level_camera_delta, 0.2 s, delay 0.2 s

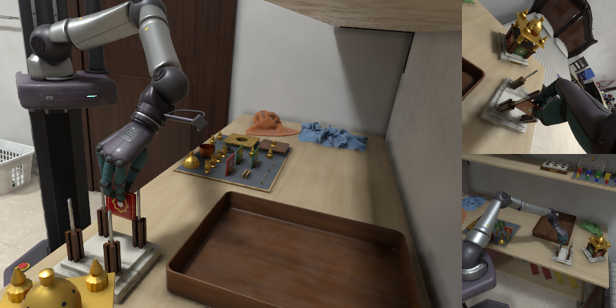R -192 324 574, -21 98 1, -42 -8 -90, 0, tips 15 38 124, 24 52 126, 6 53 125, -10 43 56, -22 41 51. Camera 472, 3 37 93, 100 -8 0

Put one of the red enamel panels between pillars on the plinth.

R500511500500500500501t503510497i499493497m500496498r500500500l500500500
